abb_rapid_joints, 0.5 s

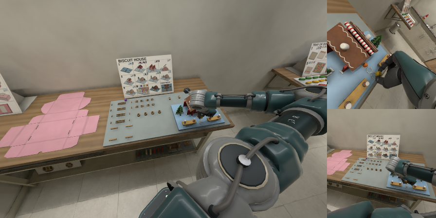R joints 85 108 -109 128 47 -94 131, 244 -506 101, 0 0 -100, -25 -97 0, 6, tips 15 30 124, 16 58 126, 6 45 66, -10 42 58, -22 41 53. Torso joints 710. Base. Head -43 49. Camera 107 -59 628, 48 -45 -75, -68 -73 0
MoveAbsJ [84.7,108.2,-109.3,128.4,46.6,-93.9,131.1], vmax, fine, tool0;
g_MoveTo 6.3;
Set_thumb [15.1,30.1,124.4];
Set_index [16.1,57.9,126.2];
Set_middle [6.3,44.9,65.8];
Set_ring [-9.7,42.1,58.1];
Set_little [-21.6,41.3,52.7];
Set_torso [709.7];
Set_base [0.0,0.0,0.0];
Set_head [-43.0,48.7];

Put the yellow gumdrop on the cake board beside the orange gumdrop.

MoveAbsJ [82.6,104.5,-114.5,122.2,45.5,-88.8,137.0], vmax, fine, tool0;
g_MoveTo 0.0;
Set_thumb [16.0,38.2,122.6];
Set_index [17.2,49.9,123.8];
Set_middle [6.3,44.9,65.6];
Set_ring [-9.9,41.4,58.5];
Set_little [-21.3,41.3,52.6];
Set_head [-42.9,48.7];
